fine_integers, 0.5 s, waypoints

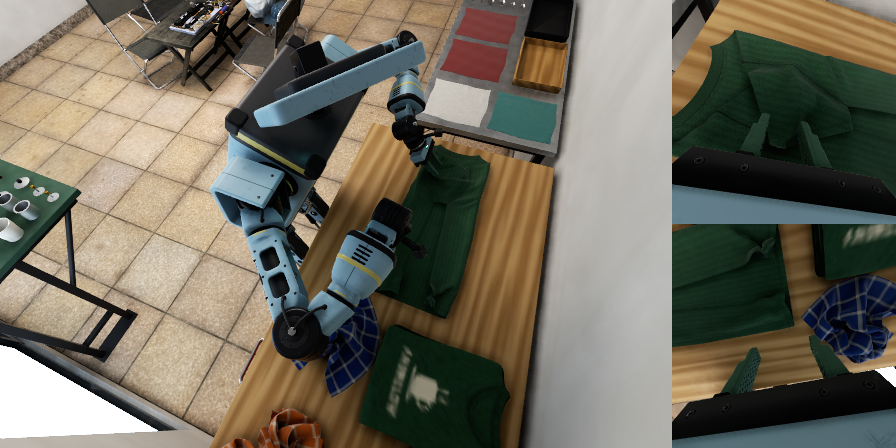R 372 -206 1010, 0 0 -100, 1 -100 0, 69. L 422 285 854, 67 0 -74, 1 -100 0, 41. Base. Camera 439 -593 1852, -24 45 -86, 92 38 -5
37201,-20589,101041,31366,221,-2,6882,42202,28455,85379,29309,168,11291,4053,0,0,0

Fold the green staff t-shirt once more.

37203,-20594,101041,31364,220,-2,6882,41549,28187,88997,30108,168,8851,6053,38,-1,0
